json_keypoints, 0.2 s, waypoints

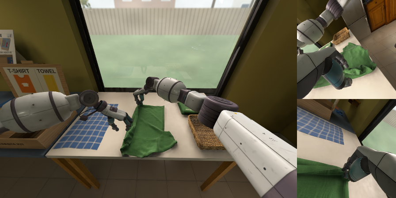R 940 82 43, 0 1 -100, 47 88 1, 0, tips 21 48 154, 31 64 155, 6 61 155. L 625 161 92, 0 -7 -100, -10 99 -7, 40, tips 22 -28 153, 30 -88 155, 6 -88 154. Base. Head 0 35. Camera 232 0 582, 82 0 -57, 0 -100 0
{"right": {"points": [939.4, 80.3, 163.0, 935.3, 72.9, 42.9, 944.7, 90.5, 43.1], "thumb": [21.0, 47.5, 153.8], "index": [31.3, 63.8, 155.2], "middle": [6.2, 61.0, 154.7]}, "left": {"points": [625.2, 170.2, 211.7, 622.5, 191.0, 89.9, 628.2, 131.8, 94.3], "thumb": [21.6, -28.0, 153.3], "index": [29.7, -87.9, 154.8], "middle": [6.1, -88.3, 154.2]}, "base": [0.0, 0.0, 0.000], "head": [0.000, 0.609]}

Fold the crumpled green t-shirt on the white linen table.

{"right": {"points": [939.4, 80.4, 163.2, 935.3, 73.1, 43.1, 944.7, 90.7, 43.3], "thumb": [24.5, 76.3, 142.2], "index": [28.4, 44.6, 146.5], "middle": [6.7, 52.0, 150.1]}, "left": {"points": [624.1, 168.0, 209.6, 621.4, 189.0, 87.8, 627.2, 129.6, 92.1], "thumb": [21.7, -29.0, 153.3], "index": [29.6, -87.8, 154.7]}, "base": [0.0, -0.1, 0.000]}
